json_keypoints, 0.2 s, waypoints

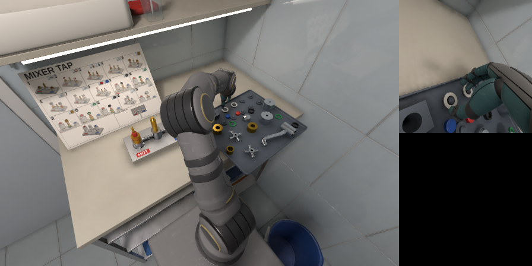R 458 -338 56, 0 0 -100, 52 -86 0, 42, tips 12 12 105, 20 67 106, 5 67 105. Base. Head -34 50. Camera 3 115 591, 53 -36 -76, -56 -83 0
{"arm": {"points": [457.5, -337.6, 175.8, 442.0, -311.1, 55.7, 474.0, -364.1, 55.9], "thumb": [12.1, 12.3, 104.8], "index": [20.3, 66.7, 105.6], "middle": [4.9, 66.7, 105.3]}, "base": [0.0, 0.0, 0.000], "head": [-0.600, 0.871]}

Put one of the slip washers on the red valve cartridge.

{"arm": {"points": [457.1, -341.8, 164.2, 442.3, -315.1, 44.0, 472.6, -369.4, 44.3], "thumb": [12.2, 12.4, 104.8], "index": [20.0, 66.9, 105.2], "middle": [4.9, 66.8, 105.3]}, "base": [0.0, 0.1, 0.000], "head": [-0.602, 0.872]}
